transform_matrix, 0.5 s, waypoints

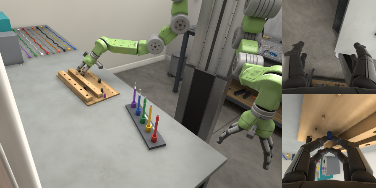R 362 -644 45, 28 -54 -79, 89 46 0, 7, tips 18 -10 147, 18 13 147, -18 7 146, -18 -6 146. L 451 376 178, 0 0 -100, 0 -100 0, 126, tips 18 74 147, 18 -74 147, -18 -74 147, -18 74 147. Base. Camera 1054 394 670, -67 -51 -54, -65 76 8
right matrix: -0.361 0.890 0.277 0.362 0.704 0.455 -0.545 -0.644 -0.611 -0.002 -0.791 0.045; gripper: 0.007; thumb: 0.018 -0.010 0.147; index: 0.018 0.013 0.147; middle: -0.018 0.007 0.146; ring: -0.018 -0.006 0.146
left matrix: 1.000 0.000 -0.002 0.451 0.000 -1.000 0.001 0.376 -0.002 -0.001 -1.000 0.178; gripper: 0.126; thumb: 0.018 0.074 0.147; index: 0.018 -0.074 0.147; middle: -0.018 -0.074 0.147; ring: -0.018 0.074 0.147
base: 0.000 0.000 0.000

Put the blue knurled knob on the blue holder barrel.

right matrix: -0.361 0.890 0.277 0.385 0.704 0.455 -0.546 -0.625 -0.612 -0.002 -0.791 0.085; gripper: 0.000; thumb: 0.018 -0.004 0.145; index: 0.018 0.003 0.143; middle: -0.018 0.001 0.143; ring: -0.018 -0.001 0.143
left matrix: 1.000 0.000 -0.001 0.451 0.000 -1.000 0.001 0.376 -0.001 -0.001 -1.000 0.178
base: -0.001 0.000 0.000
